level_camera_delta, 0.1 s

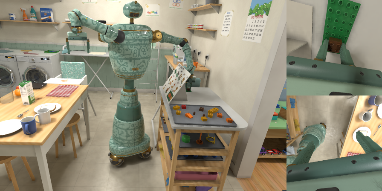R -415 187 1187, 0 100 0, -91 0 -42, 110. L 480 584 1693, 1 100 2, 100 -1 2, 30. Base. Camera 610, 2 37 93, 100 -5 0

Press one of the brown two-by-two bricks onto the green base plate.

R500500500 L500500501500500500528 B500500500
